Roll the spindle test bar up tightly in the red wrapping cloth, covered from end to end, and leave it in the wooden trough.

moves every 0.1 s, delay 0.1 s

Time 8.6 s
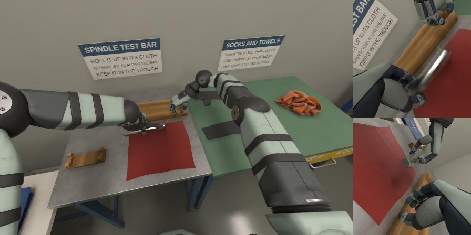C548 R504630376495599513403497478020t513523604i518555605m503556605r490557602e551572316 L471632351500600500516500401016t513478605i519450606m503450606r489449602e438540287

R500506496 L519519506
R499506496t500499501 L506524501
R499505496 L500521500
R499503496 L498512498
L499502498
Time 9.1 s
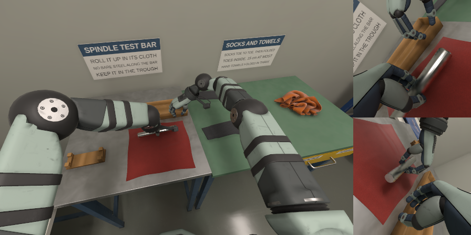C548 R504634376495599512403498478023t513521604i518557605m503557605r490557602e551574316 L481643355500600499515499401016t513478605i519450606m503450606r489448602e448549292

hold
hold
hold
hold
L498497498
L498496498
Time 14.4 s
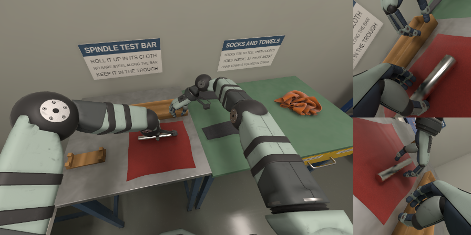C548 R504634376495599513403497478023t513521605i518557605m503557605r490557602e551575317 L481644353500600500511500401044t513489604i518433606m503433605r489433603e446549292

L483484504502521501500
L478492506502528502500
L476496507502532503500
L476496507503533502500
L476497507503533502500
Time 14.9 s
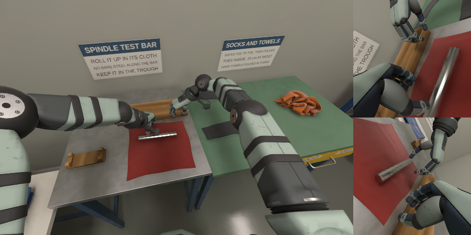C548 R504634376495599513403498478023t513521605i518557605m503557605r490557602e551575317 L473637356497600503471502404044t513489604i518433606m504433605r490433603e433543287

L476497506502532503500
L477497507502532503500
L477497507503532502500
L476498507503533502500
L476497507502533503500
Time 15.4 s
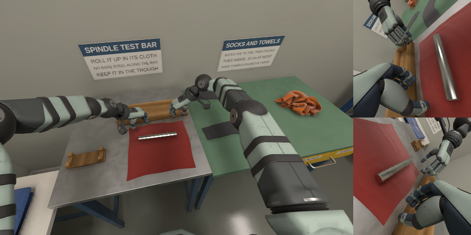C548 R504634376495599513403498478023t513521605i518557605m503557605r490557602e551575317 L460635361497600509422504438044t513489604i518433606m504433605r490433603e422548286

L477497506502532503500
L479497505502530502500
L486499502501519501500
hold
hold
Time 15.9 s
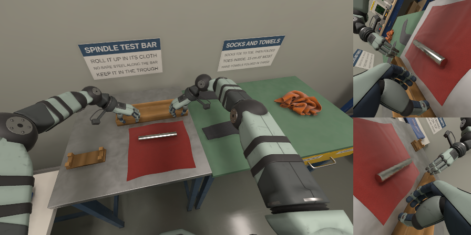C548 R505634376495599513403498478023t513521605i518557605m503557605r490557602e551574316 L449634365500599514401502486044t513489604i518433606m504433605r490433603e422561290

hold
hold
hold
L502500499
hold
L501499498
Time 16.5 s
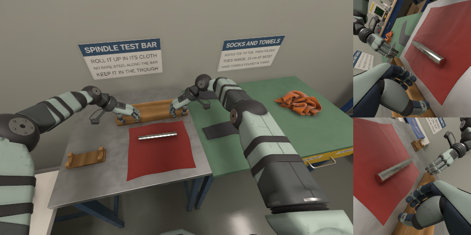C548 R504634376495599513403498478023t513521605i518557605m503557605r490557602e551574317 L449634365500599514401502487044t513489604i518433606m504433605r490433603e422561290

hold
hold
R500501497 L501501498t499498500i500502500m500502500r500502500
R499511497 L501508497501499500500t499495500i500505500m500505500r500505500
R497521496501499500500 L502517496501498500500t500491500i500505500r500505500
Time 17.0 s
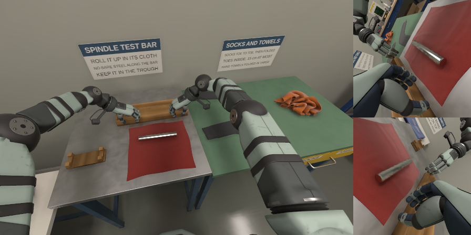C548 R504635376495599513403498478023t513521605i518557605m503557605r490557602e551575317 L450635365500599514401502486042t513488604i518433606m504434605r490433603e422561290

R497524496 L502520497500497500500t500495500i500506500m500505500r500506500
R498521497 L501516498t500496500i500506500m500505500r500506499
R499516497 L501511498t500497500i500505500m500505500
R500511497 L501507498t500497500r500503500
R500507497 Li500503500m500501500
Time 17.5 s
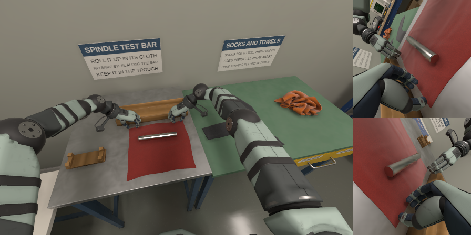C548 R503646376494599513403498477023t513521605i518557605m503557605r490557602e550583316 L450644364500599514401502484026t513481604i518442606m504442605r490442602e422565290

R500505498500500499500 L500501498t501491498i500506498m500503499
R500503498 L500502498t500499500i500500499m499500500
R500504497 L500504499i500498500
L500504500m500499500
L501504500
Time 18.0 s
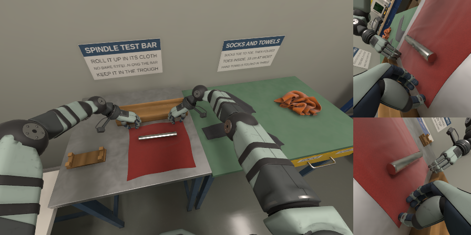C548 R503648377495599513403498477023t513521605i518557605m503557605r490557602e549586317 L450646364500599514401502484022t513478604i518444605m503443605r490443602e422567292

L501504500
L500504500
Ri500500501 L500504500
L500503500
hold
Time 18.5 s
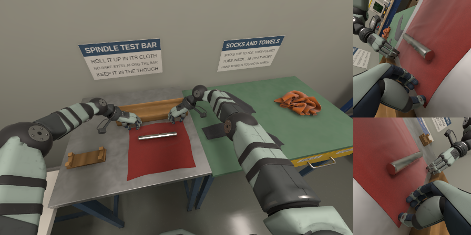C548 R503648377495599513403499477023t513521605i518557605m503557605r490557602e549586317 L450648365500599514401502484023t513479604i518443605m504443605r490443602e423569292

L500500499
R502504497500500500500i500502500
hold
R501504497t500501499
L501501499
L500503500
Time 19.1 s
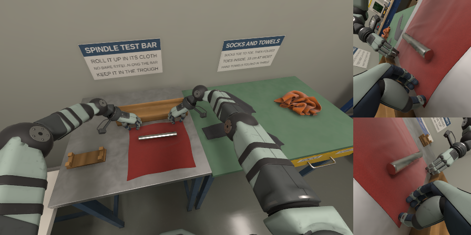C548 R503648377495599514403498477022t513522604i518557605m503557605r490557602e549586316 L450648365500599515401502484023t513479604i518443605m504443605r490443602e423570292

L500504500
R501503497500500500500i500502501 L500505499
R501504497t500503500i500499500m500499500r500497500
Rt501510498i500495499m500498499r500495500
Rt501515496i500491498m500496499r500495500
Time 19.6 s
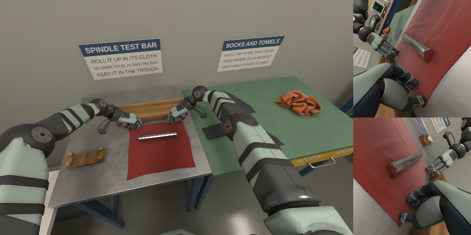C548 R503648377494599514403497477020t513523604i517556605m503557605r490556602e549586317 L450649366500599515401502484023t513479604i518443605m504443605r490443602e423571293

Rt501511497i500493498r500496500
Rt500502499i500497499m500498500r500497500
Rt500496502r500497500
Rt499493503i500501501
R502503498t500494502i500501501m500501501 Lt499500501
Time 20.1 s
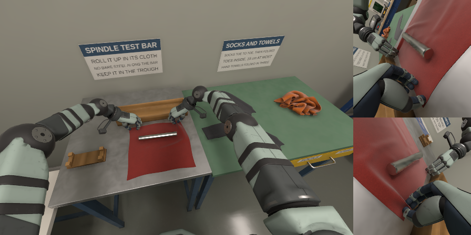C548 R503648377494599514403497476007t513532602i517551603m503553604r490550602e549587317 L450649366500599515401502484023t513478604i518443605m504443605r490443602e423571293

R502504498499500500500r500499500 L500504499
Rt500496501m500500501
hold
R502505498
Rt500496501i501501501 L501505499t499501500
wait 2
Lt499501500
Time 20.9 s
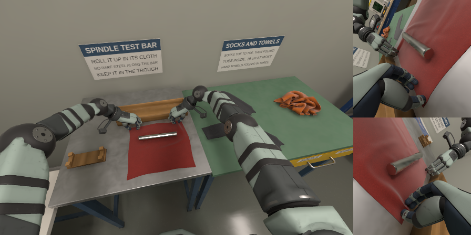C548 R503648378493599513403497476012t513527603i518552605m503553605r490549602e549587317 L450649366499599515401502483023t513478605i518443605m504443605r490443602e423571293

hold
hold
L500505498499500501500t499501500
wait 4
R502505497 L500505499
hold
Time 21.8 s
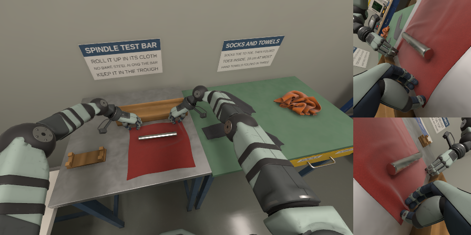C548 R503648378493599513403497476013t513527603i518552605m503553605r490549602e550587317 L450649366499599515401501483023t512478605i518443605m504443605r490443602e424571293

L500505499500500501500t500501500
Li500500501
hold
Rt500500501 Lt500499500m500501500r500502500
R500505497t500504499i500498499m500498499 L500505499t500495500i500503500m500504500r500506500
Rt501509498i500495499m500497499r500499500 L501505499i500506500
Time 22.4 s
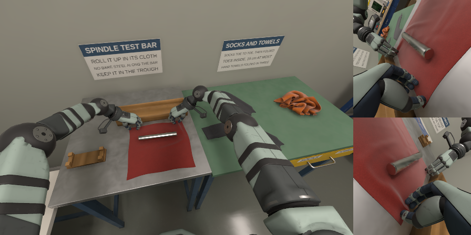C548 R503648378493599513403497477013t513527604i518552605m503553605r490549602e549587317 L450649366498599515401501484023t512479604i518444605m504443605r490443602e424570293

R499505497t501512496i499493498m500496498 L502505499t500495500m500504500r500506500
R499504497m500497499 L501505499t500495500i500506500m500504500r500506500
R499504497i500495499r500499500 L501505499i500506500m500504500r500506500
R499504497m500499500 L501505499t500495500i500507499m500504500r500506500
R499504497i500496499m500499500r500499500 L501505499t500495500i500507499m500504500r500506500
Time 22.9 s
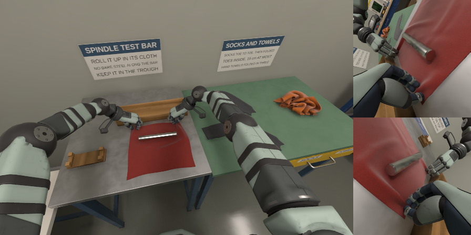C548 R502648377493599513403497476000t513536601i517548604m503549604r490548602e549587317 L451648366499599515401501484010t512472605i518450606m504449605r490452603e424570293

R498505497t501504499r500499500 L500506499t500495500i500507499m500504500r500506499
R498504497m500499500r500499500 L500505498t500495500m500505500r500506499
R498504497m500499500r500499500 L500505498t500495500i500506499m500505500
R498504497i500497500r500499500 Lt500494500i500501500m500505500
Rt501505499m500499500 Lt500493499m500505500
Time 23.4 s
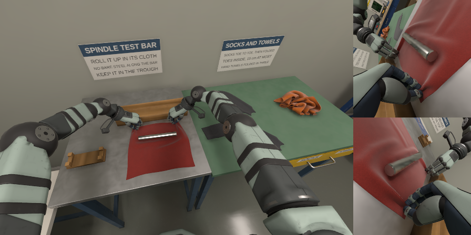C548 R501648377493599513403497476000t513536601i517547603m503548604r490546602e548587317 L452649366498599515401501484000t512468605i518456606m504455605r489461602e425570293

Ri500497499r500499500 Lt501497499m500506500
Rt501506498i500496499m500499500r500499500 Lt501492498i499504499m500502499
Rt501507498m500498500r500498500 Lt502486495i499508497m500503497
Rr500499500 Lt502480493i499510496m500504496
R500502497501500500500r500499500 L499503498t502479493i499511496
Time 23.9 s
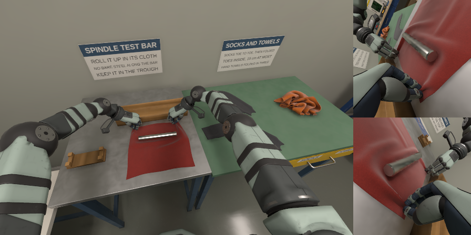C548 R500648377494599513403497476000t513536602i518546604m503547604r490545602e548587317 L452649366498599515401501484000t512467606i518456606m503457606r489462602e425570293

R501497495502500500500i499495499r500499500 L499498496501499500500
R501492494503500500500t501507497 L499493495503500501500
R501488493504500501500t501508497m500498499r500499500 L499488495504500501500
R503487493t501504499i500496499m500499500r500499500 L500489494503500501500t503479493i499512495m501505498
Rt501500500i500498499m500500501
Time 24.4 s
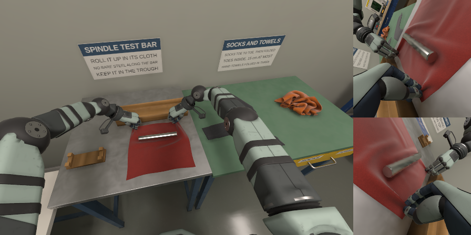C548 R501646375493598517403497476000t513536602i517546605m503546604r490543602e548579316 L452646364497598518401500483000t512466606i518456606m503458605r489462602e424564291

Rr500499500 L500498498
Rt500501500i500497499
hold
hold
hold
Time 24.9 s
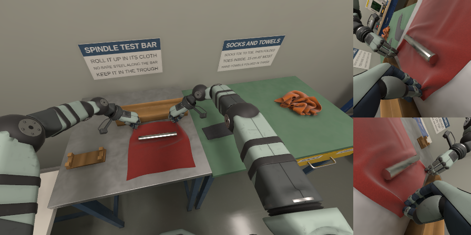C548 R501644375493598518403497476000t513535603i517546605m503546605r490542602e548577316 L452645364497598519401500483000t512465606i518455606m503458605r489462602e423563290

Rt501502499m500499499r500499500
hold
hold
hold
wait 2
R500494489503499500500 L502495492503500500500
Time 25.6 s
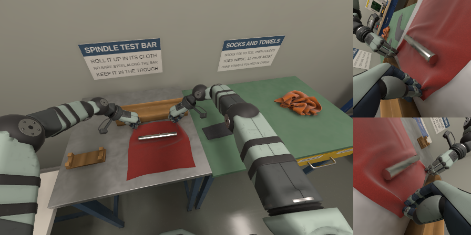C548 R501644375493598518403497476000t513535603i517546605m503546604r490541602e548577316 L452645364497598519401500483000t512465606i518455606m503458605r489462602e423563291

R502488482506500501500 L504491486506500500500
R504483478507501501500t500503499i500497499 L503488483507500501500
R504486477507500501500t501505499i500496499m500499500 L503489482507500501500
R505491479506500501500t501506498i500495498 L504492483506500501500
R505495480506500501500t501508498i500494498m500498500 L504495485506501501500
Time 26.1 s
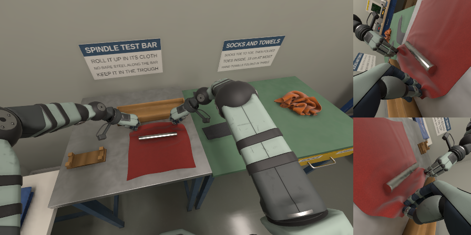C548 R503638367491595528403498476000t513535603i518546605m503545604r490541602e537557312 L454640358496596529401501483000t512465606i518455606m503458605r489462602e421552287

R504497480506500501500t501506498i500495498e491480490 L504497485506501501500
R504498480506500500500t501507497i499494498e497480491 L503498484506500501500
R504500481505500500500t500506498i499494498e500485493 L503499484506500501500
R503502482504500501500t500503499i499496499m500499500e502490496 L503500485505500501500
R502503484504499501500e501493497 L503502487504500501500
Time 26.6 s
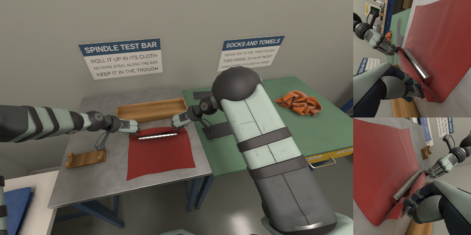C548 R505637358490592538403499476000t513535603i517546605m503545605r490541602e532546307 L455639350494592540401501484000t512465606i518455606m503458605r489462602e419544283

R503503486504499501500r500499500 L503502489504500501500
R503504486504500501500 L502503488504500501500
R503503487504500500500 L502502488504500501500
R502504487503500500500 L502503490504500500500
R502506489503500500500e503500501 L502504492503500500500
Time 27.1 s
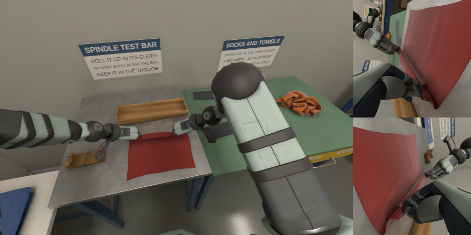C548 R506639351489589545403500476000t513535603i517546605m503544605r490540602e531543304 L456641345493588546401500484000t512465606i518455606m503458605r489462602e418542281

R502507492502500501500e507502504 L502506494502500501500
R502507495e507503504 L501505496502500501500
R501505497501500500500e504503503 L501503497
hold
hold
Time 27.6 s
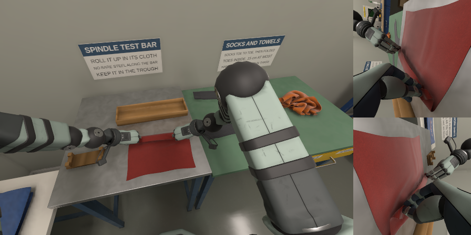C548 R506642349488587548403500476000t513535603i517546605m503544605r490540602e532543305 L456643343492587549401500484000t512464606i518455606m503458605r489462602e417543281

hold
hold
R501499499
R501499498
R501498498
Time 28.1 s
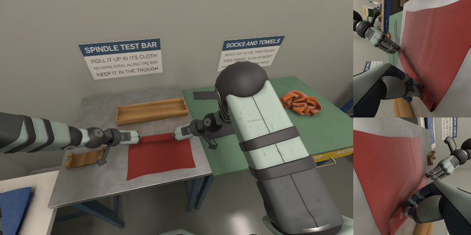C548 R506642349488587548403500476000t513535603i517546605m503544605r490540602e532542305 L456643343492587549401501484000t512464606i518455606m503458605r489462602e417543281

hold
hold
R501500499
hold
Rt500502500i500497499m500501500r500501500 Lt502484494i499511496m501504498r500499501
R503499499t500496500i500503499m500505500r499508500 L499499498t501495498i500503499m500496500r499492501
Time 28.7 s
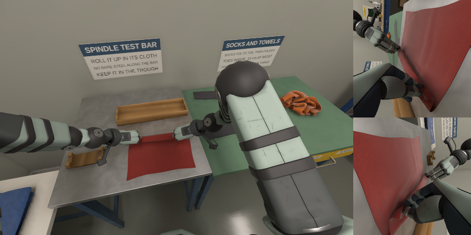C548 R507642348488587548403500476000t513535603i517546605m503544605r490540602e533542305 L456643343492587549401500484000t512464606i518455606m503458605r489462602e417543281

R504499499t500490501i500509500m500510500r500512500 L498499498t501509499i500492500m500488500r500488501
R504499499t500488501i500510500m500511500r500515501 L497499498t500513499i500488499m500487500r500487500
R503500500r500510500 L497499499t501515499i499487499m500488500
R503500500 L497500499t500509499i500493499m500494500r500492499
R504497500r500502499 L497497499t500503500i500498500m500498500
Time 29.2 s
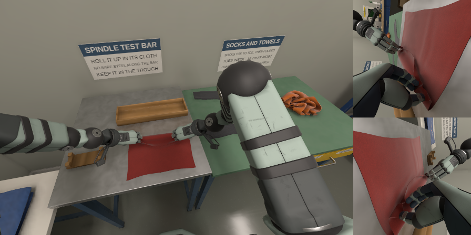C548 R508642349488587548403500476020t512524605i517556605m503556605r489556603e533542305 L455643342492587549401500484020t513477605i518443605m503444605r489448602e417543281

R504492499 L497493498r500496500
R502485500500503502500 L499485499500497498500i500501500
R499477503498508506500 L500478501501492495500
R495478506497515510500 L502479505501485490500
R490489509495523514500 L504488509501477485500
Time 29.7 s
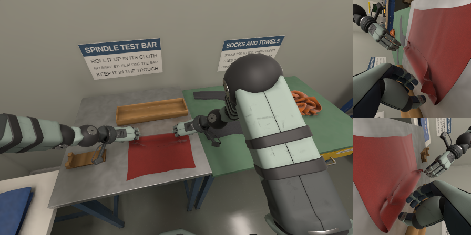C548 R508635350487587547401494484021t513522605i517556605m503557605r489557602e535538304 L454636343493587549403506476022t513478605i518443605m503443605r489443602e415540278

R487499511494528517500 L505496512501473482500
R486502513494529518500 L505501513501472481500e488520504
R486503512494529518500 L506503512501471481500
R486503511495529517500 L506503510501471481500
R487503510495529517500 L506502510502472481500
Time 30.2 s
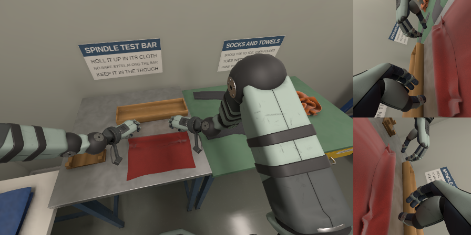C548 R501635356483588544413466535021t513522605i517556605m503557605r489557602e538539305 L457636349498588548434534433022t513478605i518443605m503443605r489443602e410546278

R486503510494529518500 L506502511502472482500
R486504511494529518500 L506503512501472482500
R487503511494529517500 L507503512501472482500e506523512
R490501508496523513500 L505502509502477486500e501522508
R496499504498512507500 L502500503501488493500e500513504
